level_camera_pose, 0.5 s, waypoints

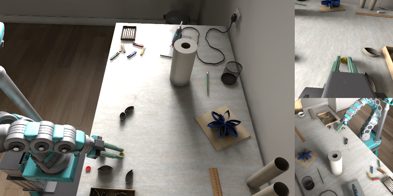R -113 855 339, 78 63 2, 2 1 -100, 21. Camera 895, 0 81 59, 100 0 0
R472714335578563502502501400021

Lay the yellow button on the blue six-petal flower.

R471707335578563502502500400019
